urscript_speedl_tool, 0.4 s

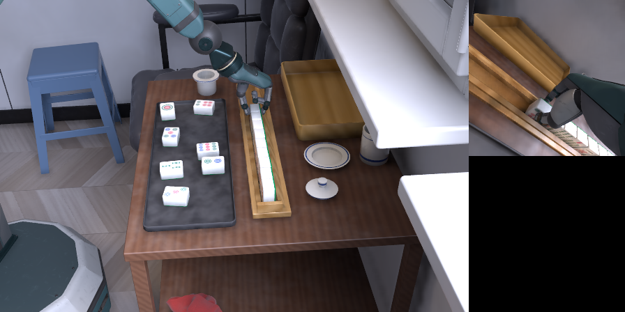R 33 717 1179, 0 100 2, 100 0 3, 12, tips 15 27 125, 15 64 126, 7 44 66. Camera 779, -2 59 81, 100 3 0

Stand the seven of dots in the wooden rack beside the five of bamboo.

speedl(in_tool([0.000, 0.000, 0.000, 0.00, 0.00, 0.00]), a=5)
rq_move(209)
set_thumb([0.000, -0.033, 0.005])
set_index([-0.002, 0.028, 0.004])
set_middle([0.000, 0.000, 0.000])
